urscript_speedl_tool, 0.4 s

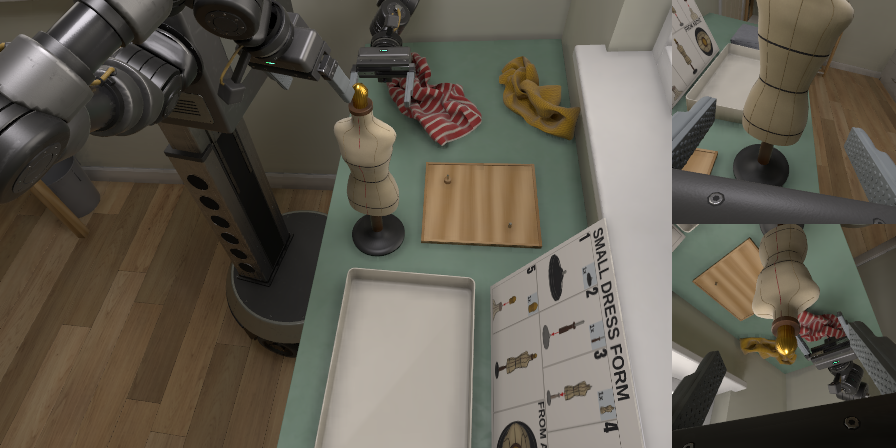R -99 460 586, 27 91 32, -86 8 50, 100. L -10 691 811, -17 23 -96, -98 0 18, 105. Camera 1745, -12 80 58, 99 14 0

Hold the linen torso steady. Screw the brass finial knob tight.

speedl(in_tool([0.001, 0.001, -0.001, 0.00, 0.00, 0.00]), a=5) # right
rq_move(23) # right
speedl(in_tool([0.000, -0.001, -0.001, 0.00, 0.00, 0.00]), a=5) # left
rq_move(12) # left
